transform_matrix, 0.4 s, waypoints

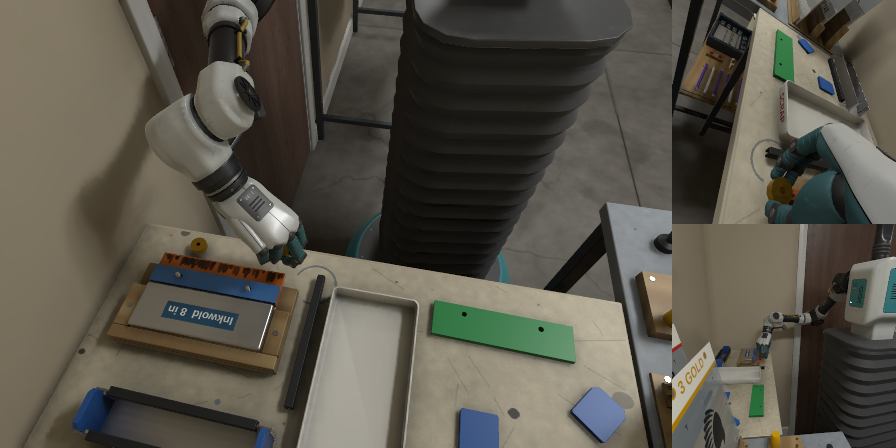R 379 -354 58, 1 0 -100, 50 87 0, 18, tips 15 29 124, 24 62 125, 7 63 125, -10 43 56, -22 42 50. Base. Camera 709 -241 610, -57 -5 -82, -6 100 -2
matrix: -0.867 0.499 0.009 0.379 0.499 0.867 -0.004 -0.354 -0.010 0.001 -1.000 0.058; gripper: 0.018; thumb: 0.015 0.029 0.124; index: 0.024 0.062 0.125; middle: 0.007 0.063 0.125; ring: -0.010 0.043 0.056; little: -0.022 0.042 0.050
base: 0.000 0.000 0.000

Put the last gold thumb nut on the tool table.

matrix: -0.897 0.442 0.000 0.373 0.442 0.897 0.004 -0.348 0.001 0.004 -1.000 0.018; gripper: 0.003; thumb: 0.016 0.046 0.119; index: 0.023 0.054 0.122; middle: 0.006 0.054 0.121; little: -0.021 0.042 0.050
